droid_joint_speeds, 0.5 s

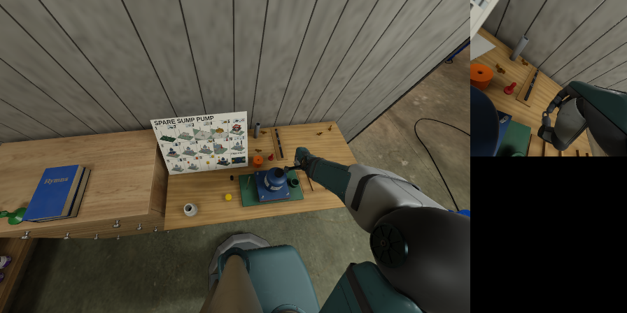R joints -67 32 114 -6 -6, 269 520 973, 7 2 -100, 32 95 4, 3, tips 17 33 107, 18 58 108, 6 45 63. Torso joints 703. Base. Head 83 62. Camera -52 237 1635, 6 47 -88, 99 -12 0

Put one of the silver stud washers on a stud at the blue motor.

[0.01, -0.37, 0.72, -0.35, 0.00, 1.00, 0.000, 0.000, 0.000, 0.000, 0.000, 0.000, 0.000, 0.000, 0.000, 0.000, 0.000, 0.000, 0.000, 0.00, 0.00]
